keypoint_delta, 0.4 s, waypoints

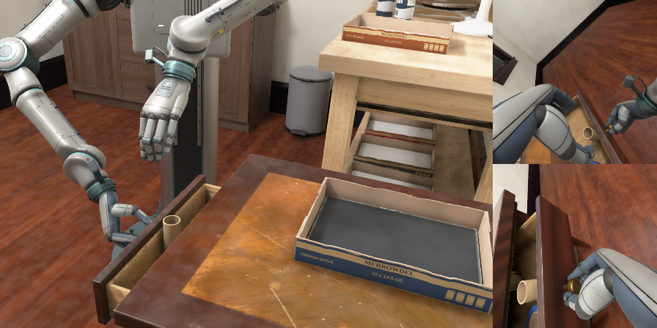R -186 619 829, 96 22 -15, -26 70 -66, 17, tips 15 30 121, 23 63 123, 3 62 124, -13 55 120, -27 57 107. L -158 411 849, 0 100 1, 37 -1 93, 75, tips 15 -2 122, 21 -92 122, 4 -93 123, -12 -93 119, -28 -93 103. Camera 658, 2 46 89, 100 -5 0

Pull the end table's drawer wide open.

R421500530496510490504490509t503528487i497478493m502486494r500500500l500500500 L424559509496500496500499504t500500500m500500500r500500500l500500500
